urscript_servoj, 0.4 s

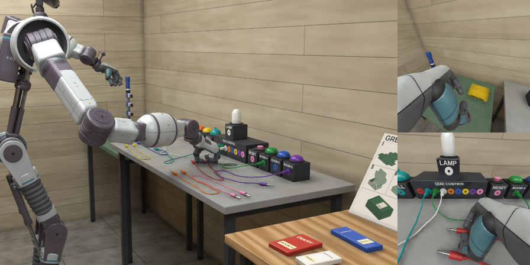R joints 30 49 -26 90 50 -44 45, 714 -370 0, 9 46 -88, 95 -29 -6, 4, tips 25 40 134, 27 75 135, 9 54 93. L joints 30 104 -35 121 50 -35 102, 585 526 302, 31 -35 -88, -76 -65 0, 10, tips 25 -36 133, 26 -80 136, 8 -54 93. Torso joints 539. Base. Camera -348 -2400 553, 44 88 -17, 89 -45 -1
servoj([0.5185, 0.8465, -0.4604, 1.5707, 0.8688, -0.7661, 0.7825]) # right
rq_move(246) # right
set_thumb([0.025, 0.040, 0.134]) # right
set_index([0.027, 0.075, 0.135]) # right
set_middle([0.009, 0.054, 0.093]) # right
servoj([0.5204, 1.8139, -0.6062, 2.1147, 0.8794, -0.6188, 1.7882]) # left
rq_move(233) # left
set_thumb([0.025, -0.036, 0.133]) # left
set_index([0.026, -0.080, 0.136]) # left
set_middle([0.008, -0.054, 0.093]) # left
set_torso([0.539])
set_base([0.000, 0.000, 0.0000])

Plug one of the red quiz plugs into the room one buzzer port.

servoj([0.5096, 0.8399, -0.4573, 1.5688, 0.8509, -0.7438, 0.7848]) # right
rq_move(255) # right
set_thumb([0.025, 0.043, 0.132]) # right
set_index([0.027, 0.071, 0.134]) # right
servoj([0.5210, 1.8141, -0.6030, 2.1147, 0.8818, -0.6202, 1.7868]) # left
set_thumb([0.024, -0.036, 0.133]) # left
set_index([0.025, -0.080, 0.136]) # left
set_base([0.000, 0.000, -0.0004])
